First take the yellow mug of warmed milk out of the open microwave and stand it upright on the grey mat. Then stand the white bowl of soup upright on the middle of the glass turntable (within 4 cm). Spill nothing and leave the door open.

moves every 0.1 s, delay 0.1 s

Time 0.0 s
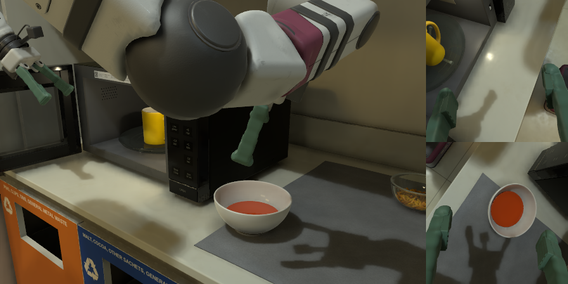C518 R515543391478590538531469590100e495505321 L412542472568573493491498400100e332508434

hold
R499500500500501501500 L505501500500498500500
R499501501500503502500 L512503501500496501500
R498503502500504504500 L522506502501492501500
R497504502500506505500 L533509502502488499500
R496504502501508506500 L538513504502486496500
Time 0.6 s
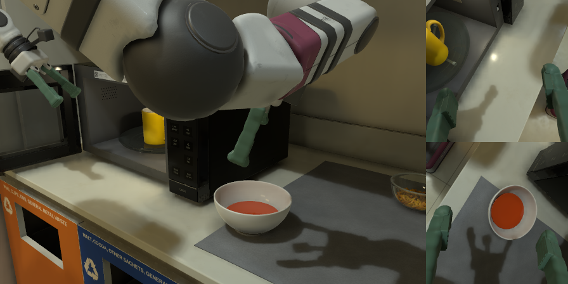C518 R514543392476589539536471589100e495505321 L419544473568574500501499400100e336510434

R496504502501509508500 L539515505503486492500
R495505503501509508500 L535516506504487490500
R494505503500510508500 L530517507505488488500
R494505503500510509500 L527516507505489486500
R494505504501510509500 L524516507505490485500
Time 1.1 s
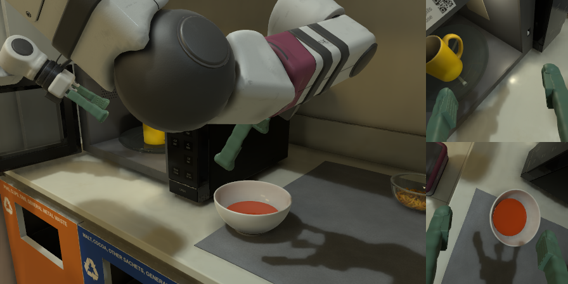C518 R511546393471585544555477580100e493507321 L438553475577560521525503403100e351520424

R494506504501511509500 L520515506505491486500
R495505503501511509500 L516513506504492488500
R495505503501510509500 L512511505504494490500
R495505504501510509500 L509509505503495491500
R494505504500510508500 L507508504503496492500
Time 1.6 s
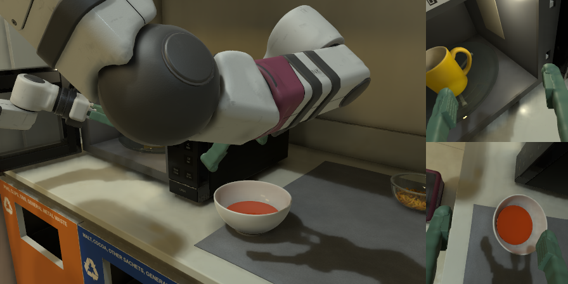C518 R508549395467578552573487567100e490510320 L448559478585539535538502407100e363525415

R495505503500510508500 L507508504503496492500
R495505503501509508500 L506508504503496493500
R496504503501508507500 L506507503502496494500
R497503502500506505500 L505505502502497495500
R498502501500505504500 L503504502502497497500
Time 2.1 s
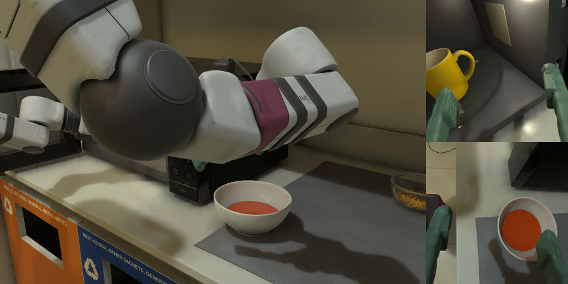C518 R506551397465573559585498553100e487512319 L452563480587525542544500410100e373525412

R498501501 L501503501501498498500
hold
R499500500500500500500
hold
L500500500
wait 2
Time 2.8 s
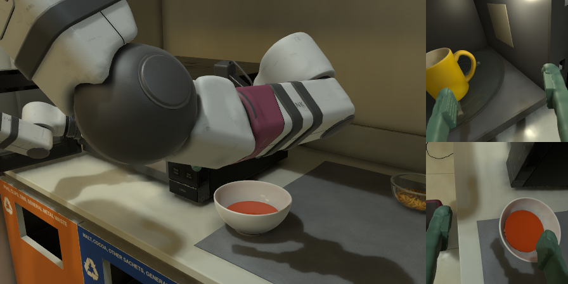C518 R505552397465572560586500550100e486513319 L453564480587523544546500411100e376524411

L500499500
R500499500e502504499 Le497506499
Re502506498
Re503506498 Le496509498
Re503506498 Le496509499
Re503507498 L500500500e496510499
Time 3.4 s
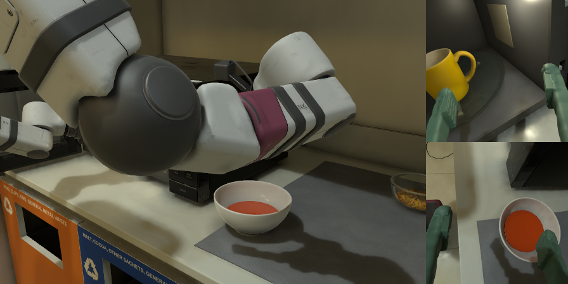C518 R505552397465572560586500550100e487515318 L453564480587523544546500411100e375527411

Re503508498 Le495512499
Re504508498 Le494513499
Re504509498 L500499500e494514499
Re505510498 Le493515500
R500499500e505510498 Le493516500
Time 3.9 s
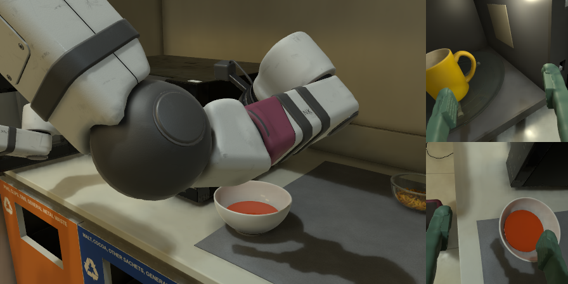C518 R505552397465572560587500550100e489519317 L453564481587523544546500411100e372534410

Re506511498 Le493517501
Re506511498 Le492518502
Re507512499 Le492518503
Re507512499 L500499500e492518504
Re507512499 Le491519505
